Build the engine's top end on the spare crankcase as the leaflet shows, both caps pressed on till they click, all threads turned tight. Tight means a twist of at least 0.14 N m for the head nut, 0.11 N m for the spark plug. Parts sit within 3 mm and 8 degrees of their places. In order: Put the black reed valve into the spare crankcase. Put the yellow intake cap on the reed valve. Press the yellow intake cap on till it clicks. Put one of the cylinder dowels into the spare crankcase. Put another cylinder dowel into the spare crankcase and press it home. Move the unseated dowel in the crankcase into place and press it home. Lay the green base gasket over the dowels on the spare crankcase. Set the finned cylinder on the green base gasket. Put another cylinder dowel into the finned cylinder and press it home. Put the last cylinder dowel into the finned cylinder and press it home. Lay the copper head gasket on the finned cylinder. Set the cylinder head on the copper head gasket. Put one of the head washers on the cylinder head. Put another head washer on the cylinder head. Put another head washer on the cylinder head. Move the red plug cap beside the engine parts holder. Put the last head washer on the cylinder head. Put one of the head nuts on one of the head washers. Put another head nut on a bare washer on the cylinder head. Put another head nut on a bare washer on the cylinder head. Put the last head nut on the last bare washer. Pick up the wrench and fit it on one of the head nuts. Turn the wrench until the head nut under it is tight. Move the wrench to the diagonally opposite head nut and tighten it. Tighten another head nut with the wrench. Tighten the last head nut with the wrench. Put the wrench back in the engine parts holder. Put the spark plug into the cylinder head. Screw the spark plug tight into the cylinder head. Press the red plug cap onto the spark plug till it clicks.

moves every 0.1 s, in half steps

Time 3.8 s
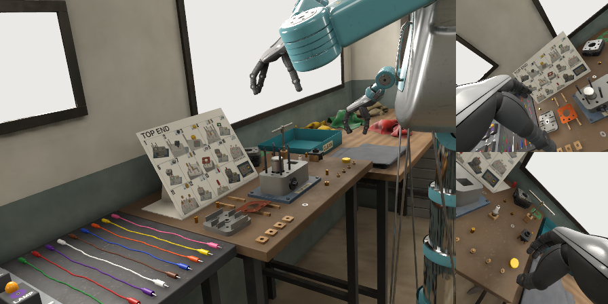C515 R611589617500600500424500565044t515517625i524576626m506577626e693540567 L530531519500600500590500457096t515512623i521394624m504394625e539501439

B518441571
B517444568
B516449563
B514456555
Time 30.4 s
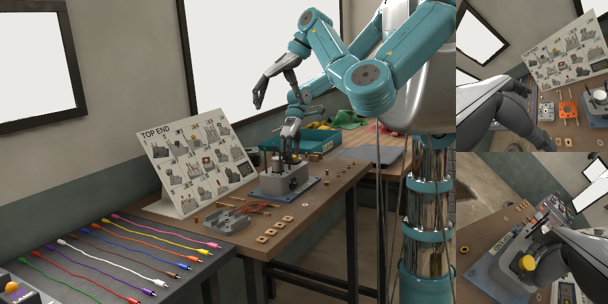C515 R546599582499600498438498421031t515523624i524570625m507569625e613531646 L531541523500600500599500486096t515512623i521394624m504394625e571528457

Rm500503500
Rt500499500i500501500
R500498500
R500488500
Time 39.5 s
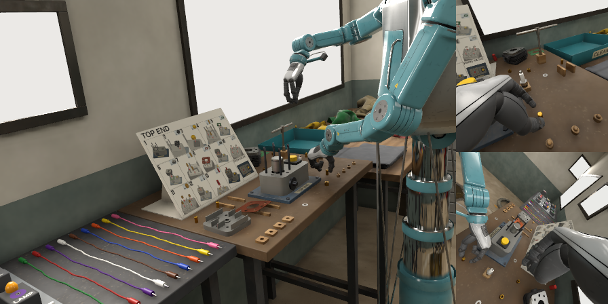C515 R557555617500600500432500427000t511547618i520546624m507552626e634500670 L576617592531587539579500438014t515474624i515433626m506456574e599551491

Rt500487504 L504510506e499498508
Rt502488504i507506502 Le500498504
Ri503502501m499500500
Rt501497501m500500499 Lt500499501i500503500
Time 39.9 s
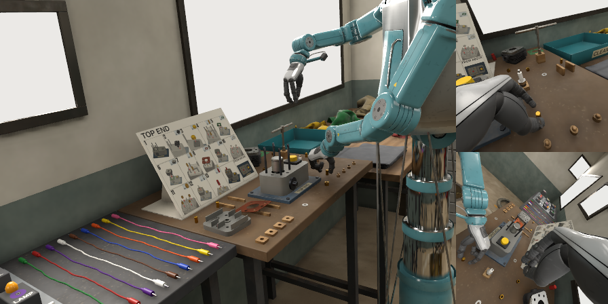C515 R557555617500600500432500427002t512535622i525551626m505552627e634500670 L577618593531587539579500438014t515474624i515433626m506456574e598551493

Rt501498501i500501500m501499499 Lt500496501i500506500
Rt501499501i499500500 Lt500495500
Rt501501500i498496499m500496498 Lt500494500i500506500
Rt504522491i496486494m499487492 Lt500494500i501506500
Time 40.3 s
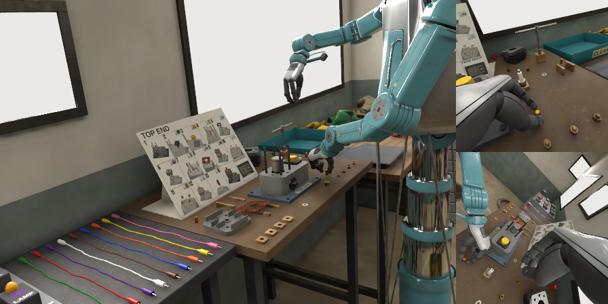C515 R557555617500600500432500427002t514533622i524551626m506551626e634500670 L577618593531587539579500438007t515469625i515439626m506456574e598551493

Rt507539479i493478488m497479486 Lt500495500i501506500
Rt507540474i492479487m498480485 Lt500495500i501506500
Rt505530481i494485491m499486490 Li501505500
Rt503523486i496487493m498489493 Lt500495498i500505498m500500499
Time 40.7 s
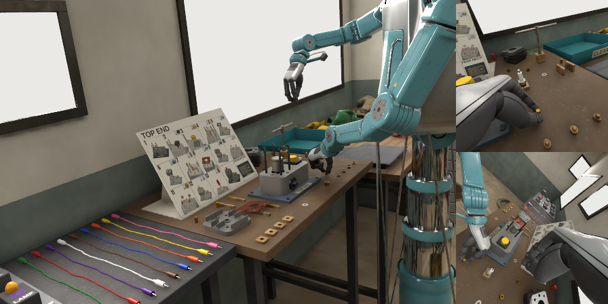C515 R557555617500600500432500427000t515545619i523546624m506544622e634500670 L577618593531587539579500438000t515465625i516444627m506456574e598551493

Rt502517490i497490495m498493495 Lt501491497i501508496m500500497
Rt501511494i500492497m498496498 Lt501489496i501510496
Rt500504497i503494498m498500500 Lm500500497
Rt499497500i504498500m499504503 Lt501489497i502511497m500500497
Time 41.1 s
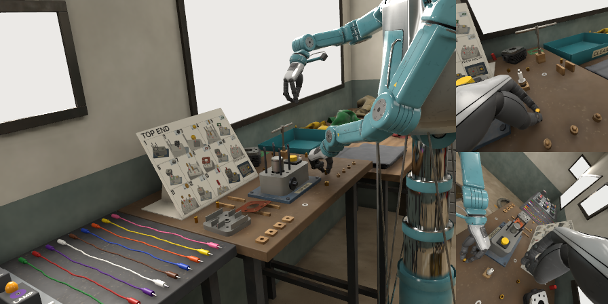C515 R557555617500600500432500427000t515544618i525546624m504544622e634500670 L577618592531587539579500438000t515464624i516445626m506456571e598551493

Rt498488503i501505502m501507505 Li502511496m500500497
Lm500500497
Rm500504502 Lt502488496m500500497
Rt502515494i497492497m499492495 L500492500m500500497
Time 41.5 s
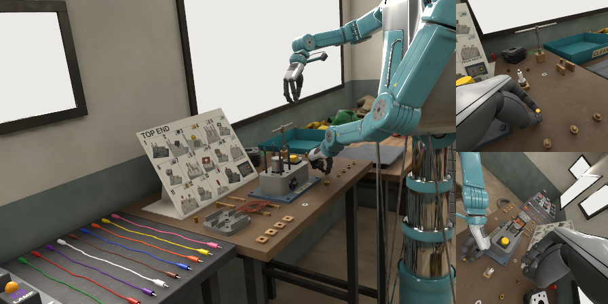C515 R557555617500600500432500427001t513534621i525550626m504550626e634500670 L577618593531587539579500438000t515464624i516445626m506456567e598551493

Rt505535482i494482491m499482488 L500474500m500500497
Rt508542473i492478487m499479484 L500450500
Rt505530482i495483490m499485489 L500426500i502511496m500500497
Rt503522486i498486492m498488491 L500408500
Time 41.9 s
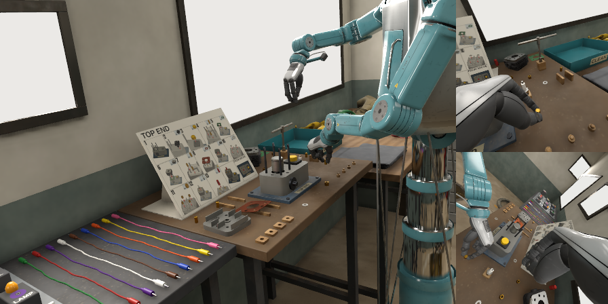C515 R557555617500600500432500427000t515545618i522547624m506545623e634500670 L577606592531587539579500439000t515464624i517445626m506456564e597551489

Rt501516490i498490495m497492495 L500398500
Rt500509493i500493497m497496497 L500392500500502500500e472490485
Rt498503497i501497499m497499500 L500390500e468486493
Rt497495501i500503501m498503502 L497396497e469484497
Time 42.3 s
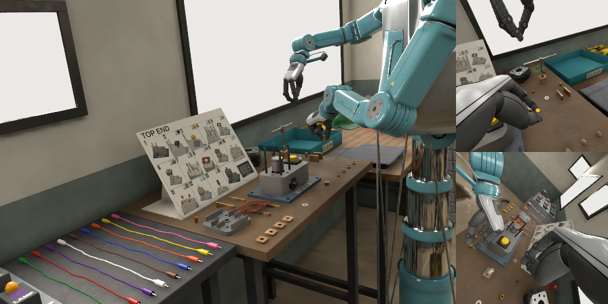C515 R557555617500600500432500427000t515545617i525547624m503545622e634500670 L577583592531587539579500438000t515464624i517445626m506456563e593550486

Rt498486504i501506502m501507504 L489404491e469482497
L470424480e464480488
Rt498490503 L449450467e461478474
Rt501513495i497492497m500493496 L431472452
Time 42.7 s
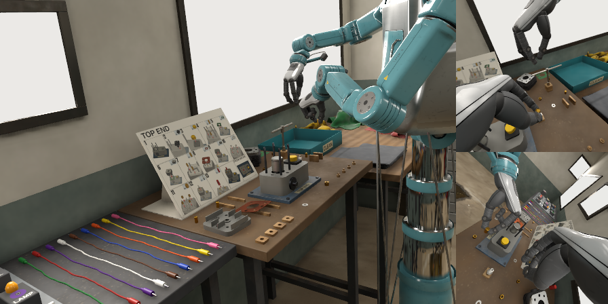C515 R557555617500600500432500427003t513533620i526552626m504551626e634500670 L569569587531587539579500438000t515464624i517445626m506456563e585546483

Rt505534484i494482492m499483489 L418488442
Rt508543473i492477486m498478483 L412498437
Rt506533479i495482489m498482487 L410502436
Rt504527483i498484491m497486490 L410500436
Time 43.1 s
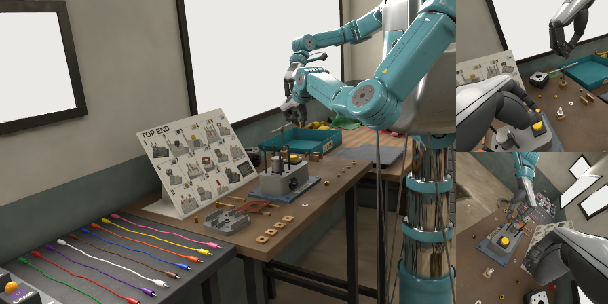C515 R557555617500600500432500427000t515544618i522546623m506546623e634500670 L551568574531587539578500438000t515464624i517445626m506456563e578540473

Rt502520488i498489495m497489494 L410500436
Rt501513492i499493497m498492495 L410500436
Rt500506496i502496499m497496499 L410502436
Rt498500498i504499500m496500500 L418512442
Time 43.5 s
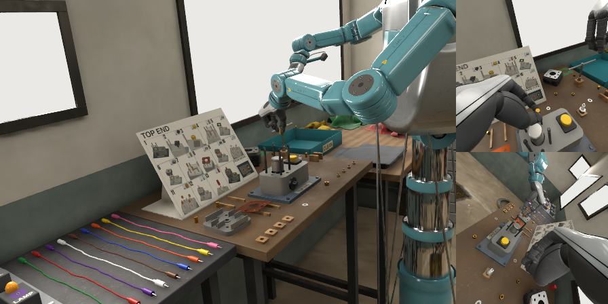C515 R557555617500600500432500427000t515543618i524547624m506546623e634500670 L532569561531587539578500438000t515464624i517445626m506456563e573534465

Rt497492502i502504502m497504503 L433530453
Rt498488503i501506502m500506503 L454554466
Ri501504502 L476580481
Rt501511496i497493497m500494496 L491594491
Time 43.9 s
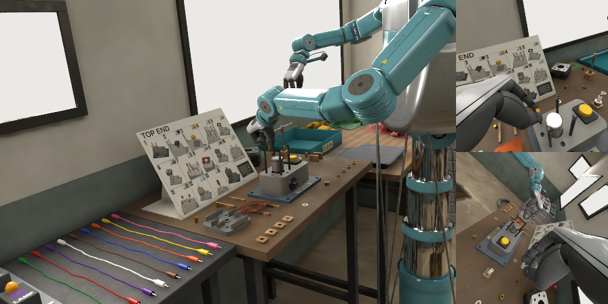C515 R557555617500600500432500427004t513533620i526552626m504552626e634500670 L523582555531586539578500438000t515464624i517445626m506456563e573534465

Rt505533484i494481490m499482488 L498596499t503489497m500499500
Rt508543474i492477486m498477483 L499580502
Rt507533479i495483489m498482487 L502560501
Rt505527484i498486492m497486491 L501536498
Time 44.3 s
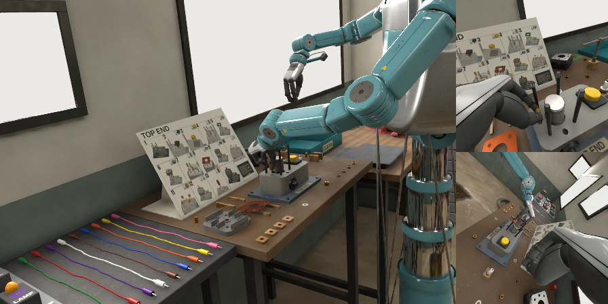C515 R557555617500600500432500427000t514544618i522544623m506547623e634500670 L523597555531586539578500438000t516464625i517445626m506455563e576538471

Rt503520487i499491495m497489493 L500516500
Rt502513492i500495498m497493496 L500504500
Rt501506495i503497499m496496498
Rt501500499i506500501m498500501
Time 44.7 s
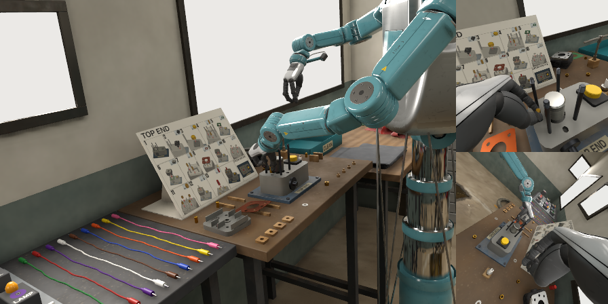C515 R557555617500600500432500427000t513544616i523546624m503547623e634500670 L523598555531587539578500438000t516464625i517445626m506455563e577539472

Rt499491502i503505502m502504503
Rt499488504i502507503m502505504 L501506503
Rt500490504i501504501m502503502 L504510506502500501500
Rt502512497i498494497m500493495 L504508506
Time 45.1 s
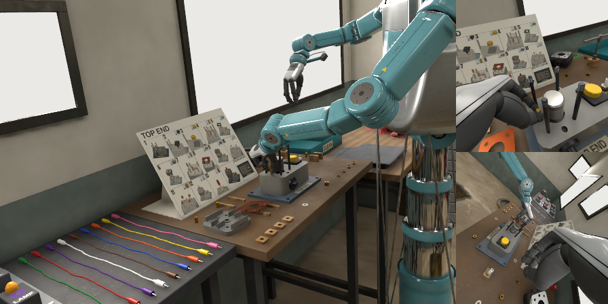C515 R557555617500600500432500427003t513533620i525551626m505551627e634500670 L524599555531586540578500438000t516464625i517445626m506455563e577539472

Rt506534484i494482491m499482487
Rt508543474i492477487m498478483 L500500500
Rt506533479i495483489m498483487
Rt504526484i497485492m497486491
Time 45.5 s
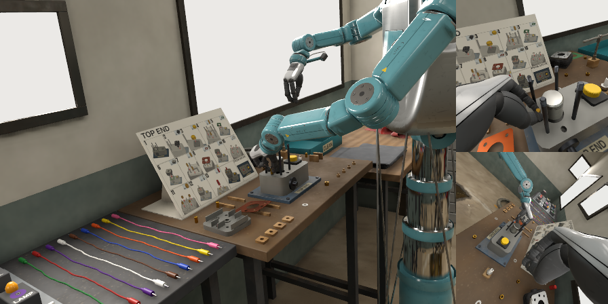C515 R557555617500600500432500427000t515545618i522546623m506546623e634500670 L524599555531586540578501438000t516464625i517445626m506455563e577539472

Rt502520488i498489495m497489494
Rt501513491i500493497m498493496 L500504500501500503500
Rt500507495i503495498m497497498 L500506500
Rt500500498i505499500m498500500 L501508498
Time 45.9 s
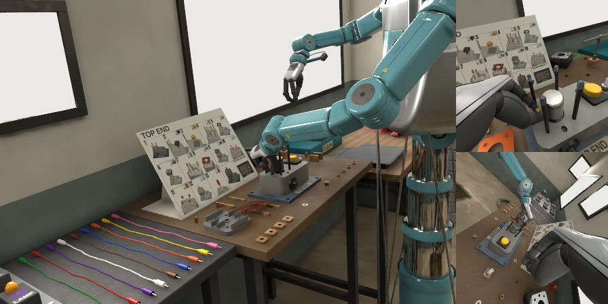C515 R557555617500600500432500427000t514545617i524546624m503546623e634500670 L524600555530587540578502438000t516464625i517445626m506455563e577539472

Rt499491502i502505502m501505503 L501510498502500501500
Rt498487504i502507503m501506504
Rm501505503
Rt501511497i498493498m500494497
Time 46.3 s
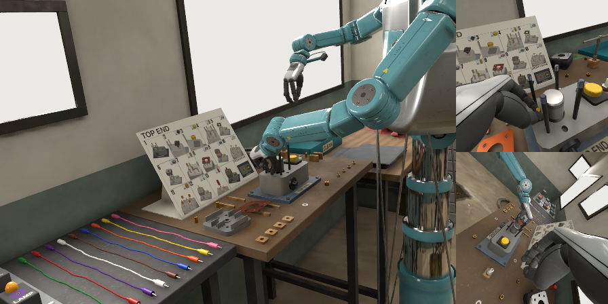C515 R557555617500600500432500427004t512533620i526552626m505551626e634500670 L524600555529586541578503438000t518464625i517445626m506455563e578540473

Rt505533484i494481491m499483488
Rt508543473i492477486m498477483 L500500500500500500500
Rt507534477m498481486
Rt506533476m496482487 Lt499488496
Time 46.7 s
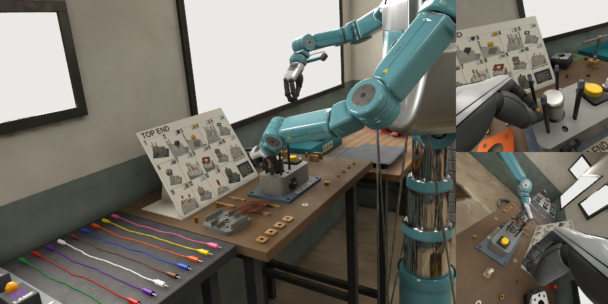C515 R557555617500600500432500427000t514544618i522545623m506547623e634500670 L524600555529586542578503438000t518464625i517445626m506455563e578540472

Ri497483490m496483487
Rt505531476i497485491m496483488 Lt499490496i501510496
Rt503525482i498488494m496487491 Lt500495499i500505499
Rt502519486i500491496m496490494 Lt501500500i501500500
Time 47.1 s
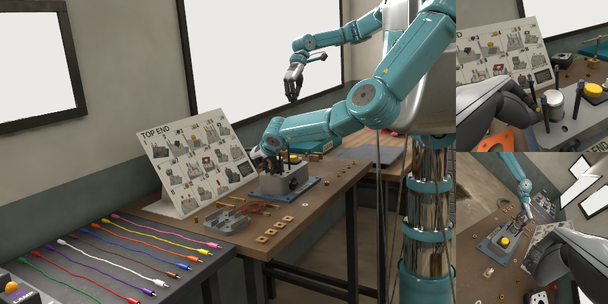C515 R557555617500600500432500427000t514544617i521546623m507547623e634500670 L524600555529586542578503438000t517464624i516445626m506455563e578540472

Rt501513491i502494498m496494497 Lt501501500i501499500
Rt500506495i502499501m496497500 Lt500502500i500498500
Rt498499499i501505502m497500502 Lt500502500
Rt498489504i501507503m501505504 Lt500504500i499496500
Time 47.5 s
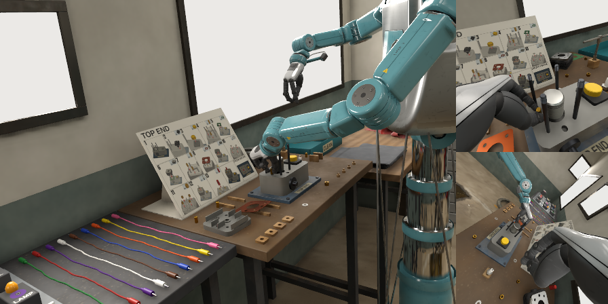C515 R557555617500600500432500427000t514545615i525548625m503546624e634500670 L524600555529586541578503438003t518467625i517443626m506455563e578540472

Rt498485505i502508503m501507504 Lt499505500i499493500m500502503
Rt498489504i500504501m501505502 Lt499503500i499493500m500503505
Rt502515494i496490496m500492494 Lt498501500i498492500m500501507
Rt506537481i493479489m499480486 Li498492500
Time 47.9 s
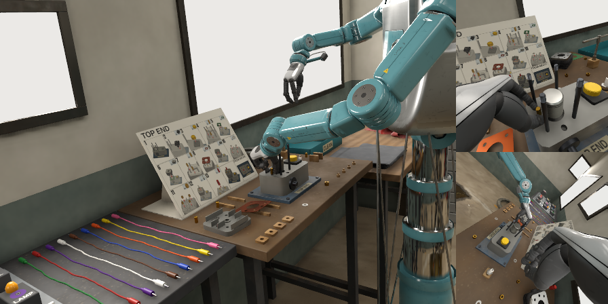C515 R557555617500600500432500427000t513541617i523545624m503547623e634500670 L524600555529586541578503438006t516470625i516440624m506457569e578540472

Rt508541475i493480487m499479483 Li498492501m500500504
Rt506529482i496485490m499484489 Li498492501m500500502
Rt503522486i498487493m497487492 Lm500500502
Rt501516490i499491496m497491495 Lm500500502
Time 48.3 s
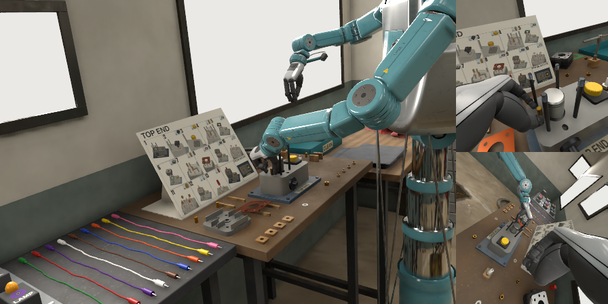C515 R557555617500600500432500427000t515544617i521547624m507546623e634500670 L524600555529586541579503438008t515470625i515436625m506457572e578540472

Rt500510493i501494498m497494497 Li499495501m500500502
Rt498503497i501498500m496498500 Lm500499502
Rt497495500i500504502m497501502 Li499495502
Rt497486504i501507502m502506504 L500494504
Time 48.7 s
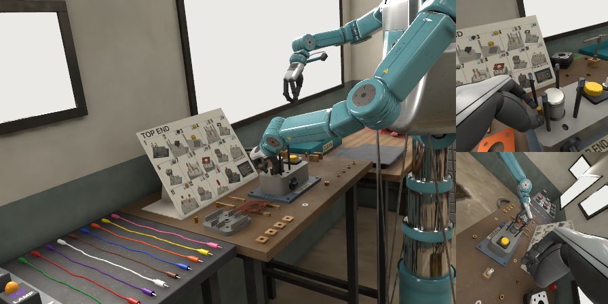C515 R557555617500600500432500427000t514543616i525548625m503546623e634500670 L524600555529586541579503438009t515470625i515436625m506457574e578540472

Rt498486504i501506502 L502482505498500499500
Rt499493503i500503501m501503501 L501470503497500501500t500504500i499492501
Rt503519494i497491497m500490494 L497470492497500503500t499509500i499486500
Rt506538481i493480489m498480486 L489478475493500506500t500514500i500479499
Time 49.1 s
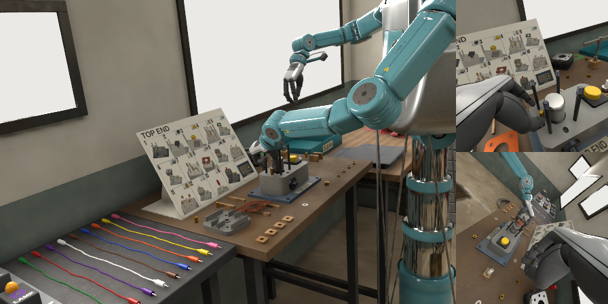C515 R557555617500600500432500427000t514542617i524546624m504546623e634500670 L523596553528588539579502438020t515476625i514425626m506456575e577539469

Rt508541475i492478486m499479484 L481488450487500510500t500517499i501482498
Rt505529482i495485490m499484488 L476492435483500514500i501492499
Rt503521487i497487493m498487491 L477496439478500514500i501500500
Rt501514491i498490496m498491494 L480496461478500514500t500503500
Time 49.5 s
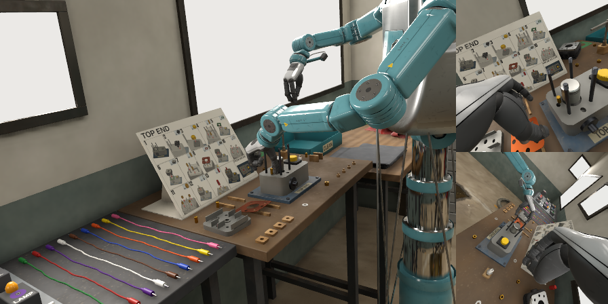C515 R557555617500600500432500427000t516547617i521549625m506545622e634500670 L518594541519594527579502438039t515490624i515414625m506456575e577537462

Rt500508495i500492498m498494497 L486496492478500514500
Rt498501498i501495499m498498500 L492496523478500514500i500501500
Rt497494501i499502501m499501501 L496496557478500514500
Rt498486504i500506502m502506504 L502498580477500516500
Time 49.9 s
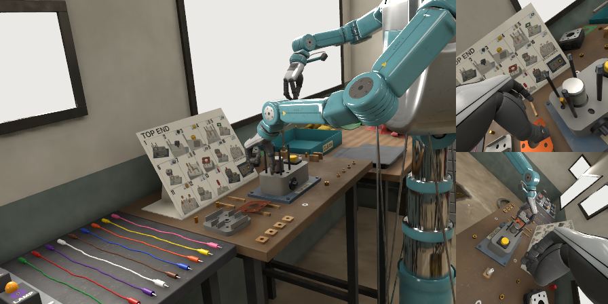C515 R557555617500600500432500427000t515545616i525548625m504545623e634500670 L516594547509599512579500438040t515491624i515416625m506456575e574536467

Rt497486504i501506502m501506503 L504496585478500514500
L504498576483500514500
Rt500508498i498494498m500496497 L503504552489500510500
Rt504530487i494483493m499485490 L502508529493500506500
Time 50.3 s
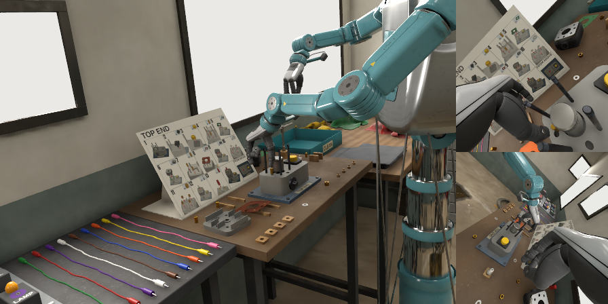C515 R557555617500600500432500427000t513538619i525549625m505547624e634500670 L517594560501600501579500438040t515491624i515416625m506456575e573536482

Rt508544473i491475486m498478483 L500506511
Rt506533480i493485491m498482487
Rt504525485i496492495m497486491
Rt503518489i499494497m497489493
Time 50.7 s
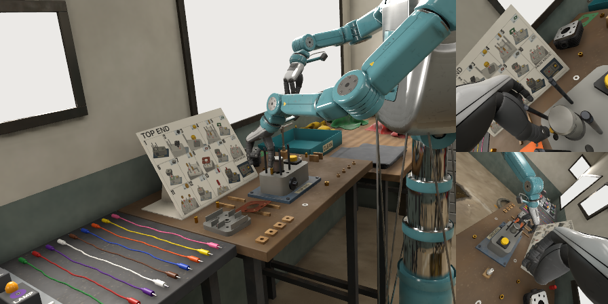C515 R557555617500600500432500427000t514544618i522544623m506547623e634500670 L517595561500600500579500438040t515491624i515416625m506456575e573536485

Rt501512493i501496499m498493496
Rt500504496i501499500m497496498 L504506502
Rt499497499i500504501m498499500 L510512502
Rt499489503i501507503m502504503 L510514502
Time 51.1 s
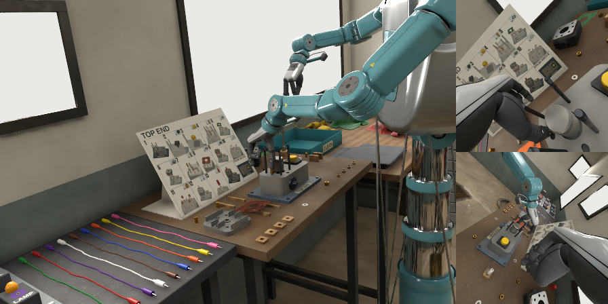C515 R557555617500600500432500427000t514542617i524545624m504547623e634500670 L518596561500600500579500438040t515491624i515416625m506456575e574536485

Rt499489503m501505503 L504512502
Ri502506502 L497512501
Rt501508498i499496499m500495497 L491512500
Rt504530487i494484493m499484490 L489514500
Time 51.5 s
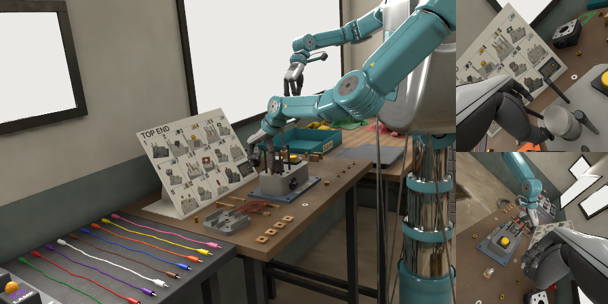C515 R557555617499600500432500427001t513535620i526551626m505550625e634500670 L517597562500600500578500438042t514493624i515416625m506456575e574536486

Rt508543474i491476486m498477483 L487516499
Rt506535477i493483489m497481486 L491508500
Rt504528482i496489493m496485489
Rt503521486i498491495m497488492
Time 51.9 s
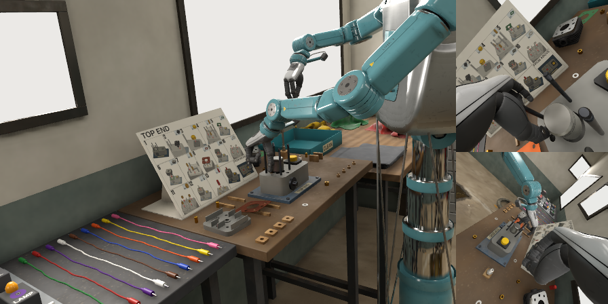C515 R557555617500600500432500427000t514545618i521546623m507547623e634500670 L516599561500600500578500438040t515491624i515416625m506456575e574536487

Rt502515491i500493497m497491495
Rt501508495i504495499m497495498 Lt500499500
Rt501501498i506500501m496499500 L498500499
Rt498494501i502506502m497502502 L498502499
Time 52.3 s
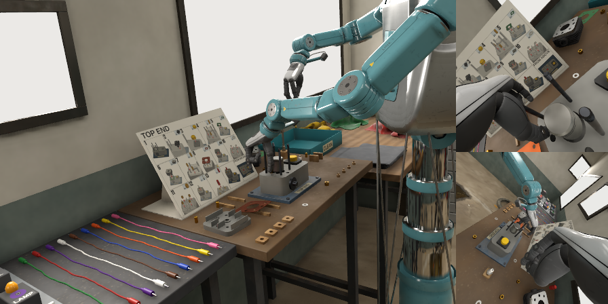C515 R557555617500600500432500427000t514543617i525546624m504548624e634500670 L516599561500600500578500438040t515491624i515416625m506456575e574536487

Rt498488503i502508503m500505503 L498506499
L499510502
Rt501506499i499498500m500496498
Rt505529487i495486494m499484490
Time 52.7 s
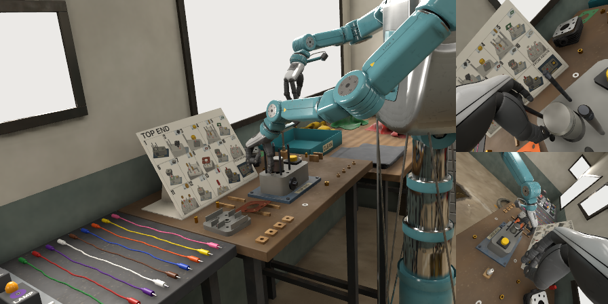C515 R557555617499600500432500427000t513538619i525548625m505549625e634500670 L516600561500600501578501438040t515491624i515416625m506456575e574536487

Rt508543473i492477486m498477482
Rt507535477i493484490m497481485
Rt504528483i496490494m496485489 Lt500498500
Rt503521487i498492496m496488493 L500510500t500498501
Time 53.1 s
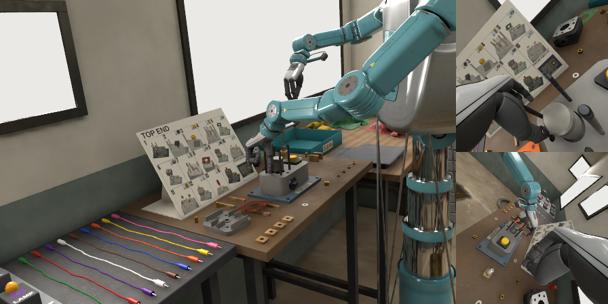C515 R557555617500600500432500427000t513545618i520545623m507548623e634500670 L516600561499600501578501438040t515491624i515416625m506456575e574536487

Rt502514491i501494497m498491495 L500514500
Rt502507495i504496499m496495498 L500514500
Rt502500499i505501501m496498500 L499510502
Rt500493501i502507503m497501502 Lt501499500
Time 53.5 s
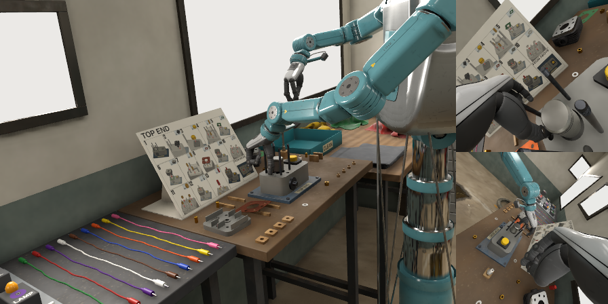C515 R557555617499600500432500427000t513543617i525545624m504549625e634500670 L516601561499600501578501438039t515491625i515416625m506456575e575536487

Rt499488503i502509503m500504503
Rt499489503m501504502
Rt501508498i498495499m500495497 L499510502
Rt505531486i494484492m499483488 L501516503
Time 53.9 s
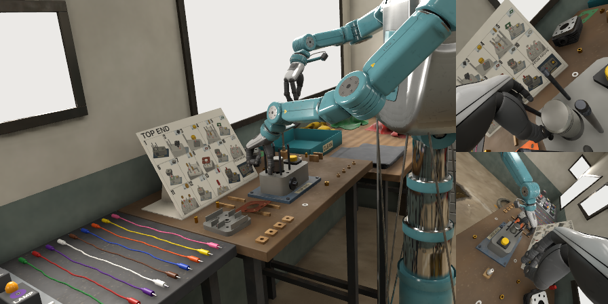C515 R557555617499600500432500427000t513539618i524548625m504548625e634500670 L516601561499600501578501438040t515491625i515416625m506456575e575536487

Rt508543474i492477486m498477482 L501520503
Rt507534478i495482489m498482486
Rt505528482i499484491m496485489 Lt502498499
Rt504521487i499490495m497488493
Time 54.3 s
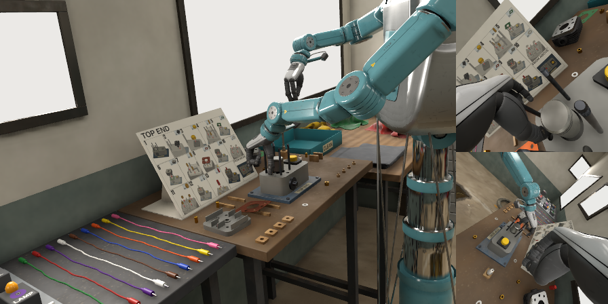C515 R557555617499600500432500427000t514544618i521545623m507548623e634500670 L516601561500600501578501438040t514491624i515416625m506456575e575536487

Rt502514491i500493497m497492496 Lt502498500
Rt502507495i503496499m496495498
Rt501500498i505499500m499498499 L499522502t503498501
Rt499491502i502505502m502503502 L501526503
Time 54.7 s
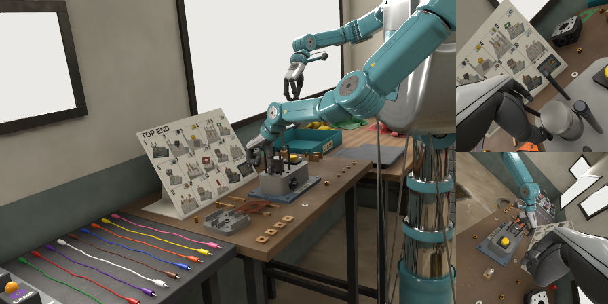C515 R557555617499600500432500427000t514545616i525546624m503547623e634500670 L516601561499600501578501438040t514492624i515416625m506456575e575536488

Rt498486504i502508502m502506503 L501528503t503497501
Rt498488504i502506502m501505503 Lt504497501
Rt501506499i499497499m500496498
Rt505530487i494484493m499484490 Lt505496501
